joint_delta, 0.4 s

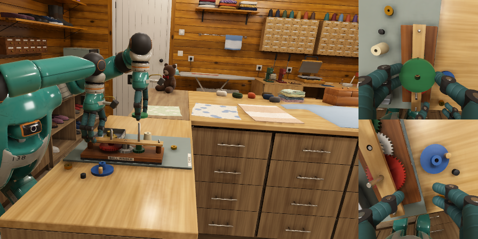R joints 134 44 -74 96 -70 96 -17, 457 2 985, 0 0 -100, 16 -99 0, 44, tips 0 -31 146, 12 30 147, -12 30 147. L joints 138 51 -80 72 -70 104 -17, 566 105 1054, 1 1 -100, 34 -94 -1, 46, tips 0 32 145, 12 -31 147, -12 -31 147. Torso joints 363. Base. Camera 998 -664 1298, -33 90 -28, 93 36 6

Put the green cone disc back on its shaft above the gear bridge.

R444533547580470514091501t500500500i500500500m500500500 L494508485524508474509485t500486497i500511498m500511498 B500500500
